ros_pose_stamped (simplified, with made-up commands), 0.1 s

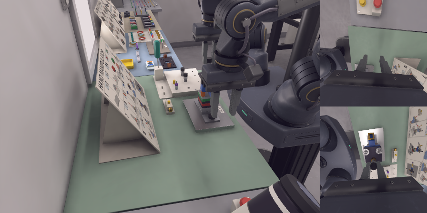R 328 30 999, 0 0 -100, 100 -3 0, 18. L 379 306 983, 0 0 -100, 100 0 0, 36. Base. Camera 587 753 1323, -10 -82 -56, -99 14 -4
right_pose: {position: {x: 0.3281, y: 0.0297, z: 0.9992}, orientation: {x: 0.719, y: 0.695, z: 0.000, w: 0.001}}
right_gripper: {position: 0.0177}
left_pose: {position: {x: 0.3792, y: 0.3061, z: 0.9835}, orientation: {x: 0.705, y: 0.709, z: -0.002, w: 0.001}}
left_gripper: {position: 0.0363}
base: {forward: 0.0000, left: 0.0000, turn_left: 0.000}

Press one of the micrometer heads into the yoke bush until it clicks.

right_pose: {position: {x: 0.3282, y: 0.0291, z: 0.9892}, orientation: {x: 0.719, y: 0.695, z: -0.001, w: 0.002}}
right_gripper: {position: 0.0000}
left_pose: {position: {x: 0.3793, y: 0.3061, z: 0.9834}, orientation: {x: 0.705, y: 0.709, z: -0.002, w: 0.001}}
